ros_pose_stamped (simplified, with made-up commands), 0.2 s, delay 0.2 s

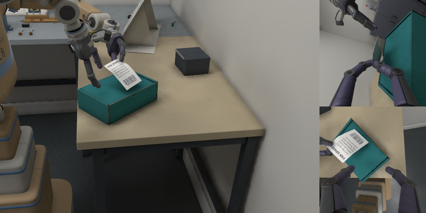R 403 -140 155, 32 19 -93, -9 -97 -23, 75, tips 0 -53 146, 0 39 147. L 481 -2 141, 10 -99 -11, -35 7 -93, 0, tips 0 5 145, 0 -6 146. Base. Camera 408 -1116 636, 16 84 -52, 99 -16 5
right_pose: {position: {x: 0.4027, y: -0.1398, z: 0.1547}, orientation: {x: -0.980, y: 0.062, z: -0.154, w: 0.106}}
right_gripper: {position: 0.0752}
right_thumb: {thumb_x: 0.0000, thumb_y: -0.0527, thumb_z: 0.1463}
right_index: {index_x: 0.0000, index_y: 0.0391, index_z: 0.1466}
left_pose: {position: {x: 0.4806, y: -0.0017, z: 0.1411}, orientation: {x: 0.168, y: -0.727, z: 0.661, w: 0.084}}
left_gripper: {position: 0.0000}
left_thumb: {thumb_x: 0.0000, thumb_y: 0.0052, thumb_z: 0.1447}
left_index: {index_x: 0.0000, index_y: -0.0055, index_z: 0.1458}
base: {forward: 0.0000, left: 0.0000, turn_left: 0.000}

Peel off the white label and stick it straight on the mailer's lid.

right_pose: {position: {x: 0.4242, y: -0.1318, z: 0.1599}, orientation: {x: -0.964, y: 0.167, z: -0.166, w: 0.120}}
right_gripper: {position: 0.0481}
right_thumb: {thumb_x: 0.0000, thumb_y: -0.0378, thumb_z: 0.1463}
right_index: {index_x: 0.0000, index_y: 0.0271, index_z: 0.1467}
left_pose: {position: {x: 0.4892, y: -0.0004, z: 0.1398}, orientation: {x: 0.168, y: -0.724, z: 0.657, w: 0.127}}
left_thumb: {thumb_x: 0.0000, thumb_y: -0.0120, thumb_z: 0.1354}
left_index: {index_x: 0.0000, index_y: 0.0234, index_z: 0.1269}
